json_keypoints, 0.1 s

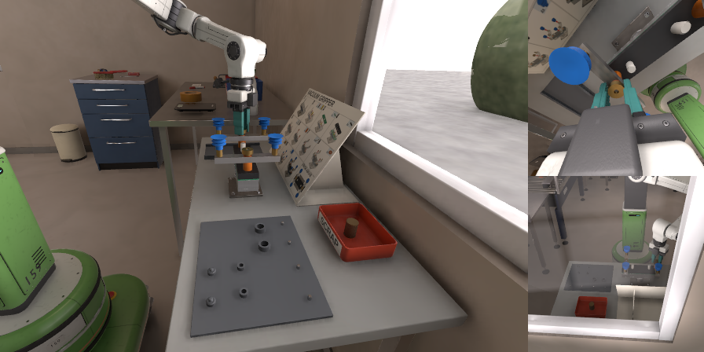R 630 126 165, 0 0 -100, -51 -86 0, 28. Base. Camera 564 -649 395, 16 88 -45, 99 -16 3
{"arm": {"points": [629.5, 125.5, 284.8, 642.0, 146.7, 164.9, 617.3, 105.3, 164.7]}, "base": [0.0, 0.0, 0.000]}

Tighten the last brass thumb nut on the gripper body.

{"arm": {"points": [629.4, 125.8, 285.5, 638.3, 131.6, 165.6, 621.1, 120.7, 165.5]}, "base": [0.1, 0.1, 0.000]}
